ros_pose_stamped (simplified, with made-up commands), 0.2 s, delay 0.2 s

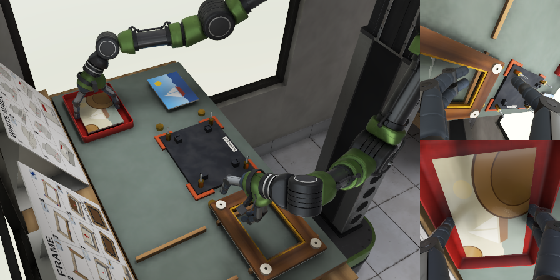R 774 -407 907, 0 6 -100, -100 1 0, 118, tips 0 -68 146, 12 68 147, -12 67 147. L 600 188 986, 16 -41 -90, 33 -84 44, 70, tips 0 44 146, 12 -43 146, -12 -43 146. Base. Camera 1028 716 1886, -38 -60 -71, -87 49 5
right_pose: {position: {x: 0.7743, y: -0.4069, z: 0.9065}, orientation: {x: -0.705, y: 0.709, z: 0.020, w: 0.020}}
right_gripper: {position: 0.1181}
right_thumb: {thumb_x: 0.0000, thumb_y: -0.0677, thumb_z: 0.1460}
right_index: {index_x: 0.0115, index_y: 0.0676, index_z: 0.1467}
right_middle: {middle_x: -0.0115, middle_y: 0.0675, middle_z: 0.1469}
left_pose: {position: {x: 0.5998, y: 0.1878, z: 0.9863}, orientation: {x: 0.957, y: 0.184, z: 0.043, w: 0.220}}
left_gripper: {position: 0.0698}
left_thumb: {thumb_x: 0.0000, thumb_y: 0.0444, thumb_z: 0.1456}
left_index: {index_x: 0.0115, index_y: -0.0426, index_z: 0.1462}
left_middle: {middle_x: -0.0115, middle_y: -0.0426, middle_z: 0.1465}
base: {forward: 0.0000, left: 0.0000, turn_left: 0.000}

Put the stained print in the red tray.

right_pose: {position: {x: 0.7715, y: -0.4062, z: 0.9316}, orientation: {x: -0.705, y: 0.709, z: 0.020, w: 0.020}}
right_gripper: {position: 0.1246}
right_thumb: {thumb_x: 0.0000, thumb_y: -0.0717, thumb_z: 0.1461}
right_index: {index_x: 0.0115, index_y: 0.0703, index_z: 0.1468}
right_middle: {middle_x: -0.0115, middle_y: 0.0700, middle_z: 0.1471}
left_pose: {position: {x: 0.5997, y: 0.1878, z: 0.9862}, orientation: {x: 0.957, y: 0.184, z: 0.043, w: 0.220}}
left_gripper: {position: 0.0694}
left_thumb: {thumb_x: 0.0000, thumb_y: 0.0446, thumb_z: 0.1455}
left_index: {index_x: 0.0115, index_y: -0.0428, index_z: 0.1461}
left_middle: {middle_x: -0.0115, middle_y: -0.0429, middle_z: 0.1465}
base: {forward: 0.0002, left: 0.0000, turn_left: 0.000}
